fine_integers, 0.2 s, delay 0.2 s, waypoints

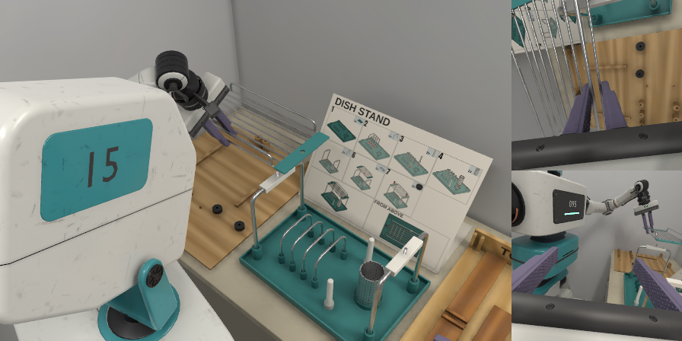R 340 -245 326, -34 94 -7, 94 34 -2, 128. L 451 420 283, 43 9 -90, -88 -18 -44, 17. Base. Camera 29 -368 990, 39 62 -68, 81 -58 -7
34034,-24547,32550,-10037,-13993,-9060,12800,45138,42022,28345,-21356,17432,-4018,1731,0,0,0

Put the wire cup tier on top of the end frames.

34037,-24588,32593,-10037,-13986,-9067,12800,45054,32065,28844,-21479,17391,-4070,15,-75,-2,0
